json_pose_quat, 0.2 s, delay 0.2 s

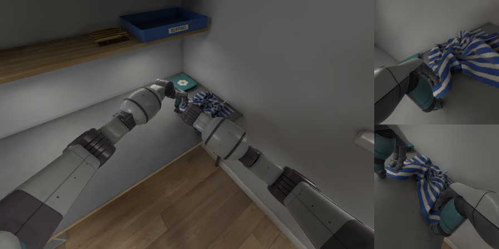R 718 -85 821, 1 0 -100, 75 -66 1, 46, tips 21 24 153, 30 91 155, 6 92 154. L 905 38 821, 0 -1 -100, -84 54 -1, 46, tips 21 -25 153, 30 -91 155, 6 -91 154. Base. Head 0 49. Camera 162 0 1493, 66 0 -75, 0 -100 0
{"right": {"position": [0.718, -0.085, 0.821], "rotation": [0.003, 0.911, 0.412, 0.004], "gripper": 0.046, "thumb": [0.021, 0.024, 0.153], "index": [0.030, 0.091, 0.155], "middle": [0.006, 0.092, 0.154]}, "left": {"position": [0.905, 0.038, 0.821], "rotation": [0.002, 0.477, -0.879, 0.005], "gripper": 0.046, "thumb": [0.021, -0.025, 0.153], "index": [0.030, -0.091, 0.155], "middle": [0.006, -0.091, 0.154]}, "base": [0.000, 0.000, 0.000], "head": [-0.001, 0.850]}

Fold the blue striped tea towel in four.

{"right": {"position": [0.719, -0.086, 0.817], "rotation": [0.004, 0.911, 0.412, 0.004], "gripper": 0.039, "thumb": [0.022, 0.030, 0.153], "index": [0.030, 0.087, 0.154], "middle": [0.006, 0.087, 0.154]}, "left": {"position": [0.905, 0.037, 0.818], "gripper": 0.038, "thumb": [0.021, -0.030, 0.153], "index": [0.030, -0.085, 0.155], "middle": [0.006, -0.087, 0.154]}, "head": [0.000, 0.848]}
